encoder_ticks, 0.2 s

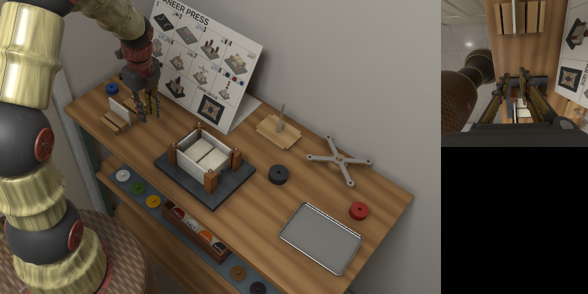R joints -30 6 35 99 -1 39 120, 464 247 147, 0 -2 -100, 100 2 0, 24. Torso joints 289. Base. Camera -50 -472 1081, 47 41 -78, 68 -73 3
1706,2120,2449,3179,2035,2494,3409,24,289,0,0,2048

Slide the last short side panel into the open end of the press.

1651,2162,2438,3132,2046,2505,3453,24,289,0,0,2048
